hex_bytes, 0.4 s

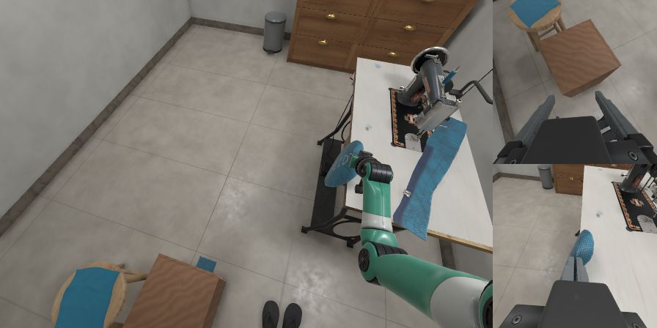R 413 684 454, 21 69 70, 96 0 -29, 3. L -156 893 -199, -37 88 30, 63 0 77, 80. Base. Camera 1511, 0 85 52, 100 0 0

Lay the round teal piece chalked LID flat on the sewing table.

797BC180179B7DE85CF17800800800800800800000800800800
